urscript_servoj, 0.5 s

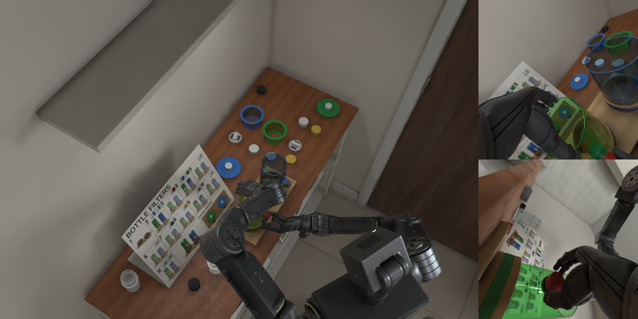R joints 31 35 -68 99 31 25 -56, 496 34 115, 87 49 1, -44 77 46, 39, tips 13 13 104, 20 65 105, 5 65 105, -8 34 56, -18 33 49. L joints 120 18 -126 102 74 -63 103, 558 62 194, 0 0 -100, -97 -25 0, 81, tips 11 11 103, 18 -89 104, 3 -89 105, -11 -85 103, -23 -85 87. Torso joints 706. Base. Camera -113 482 1704, 46 -25 -85, -47 -88 0
servoj([0.5467, 0.6107, -1.1811, 1.7360, 0.5412, 0.4313, -0.9815]) # right
rq_move(132) # right
set_thumb([0.013, 0.013, 0.104]) # right
set_index([0.020, 0.065, 0.105]) # right
set_middle([0.005, 0.065, 0.105]) # right
set_ring([-0.008, 0.034, 0.056]) # right
set_little([-0.018, 0.033, 0.049]) # right
servoj([2.0942, 0.3173, -2.2043, 1.7887, 1.2874, -1.1068, 1.8025]) # left
rq_move(0) # left
set_thumb([0.011, 0.011, 0.103]) # left
set_index([0.018, -0.089, 0.104]) # left
set_middle([0.003, -0.089, 0.105]) # left
set_ring([-0.011, -0.085, 0.103]) # left
set_little([-0.023, -0.085, 0.087]) # left
set_torso([0.706])
set_base([0.000, 0.000, 0.0000])

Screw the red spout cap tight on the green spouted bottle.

servoj([0.8136, 0.7205, -1.3678, 1.9347, 0.2942, -0.0741, -1.1365]) # right
rq_move(172) # right
set_thumb([0.013, 0.018, 0.104]) # right
set_index([0.020, 0.056, 0.105]) # right
set_middle([0.005, 0.057, 0.105]) # right
set_ring([-0.008, 0.034, 0.055]) # right
servoj([2.0929, 0.3166, -2.2055, 1.7893, 1.2843, -1.1061, 1.8055]) # left
rq_move(26) # left
set_thumb([0.012, 0.001, 0.105]) # left
set_index([0.017, -0.084, 0.106]) # left
set_middle([0.003, -0.088, 0.105]) # left
set_ring([-0.010, -0.082, 0.104]) # left
set_little([-0.024, -0.085, 0.087]) # left
set_base([0.000, 0.000, -0.0002])
